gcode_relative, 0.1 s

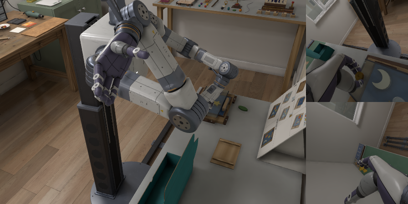R 301 -534 644, 66 -75 5, -62 -58 -53, 96, tips 15 -12 123, 21 106 124, 4 106 125, -13 107 122, -28 104 102. L 393 172 53, 0 0 -100, 67 74 1, 21, tips 15 -28 124, 24 -64 125, 6 -64 126, -10 -43 56, -22 -42 51. Base. Camera 524 -986 940, -27 76 -59, 95 31 -3

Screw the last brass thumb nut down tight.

T2 G91 G1 X0.3 Y-0.5 Z-1.0 A0.0 B0.0 C12.1 S27.8
T2 M100 (thumb) 0.4 1.8 0.1
T2 M100 (index) 0.1 -2.4 0.0
T2 M100 (middle) 0.0 -2.7 0.1
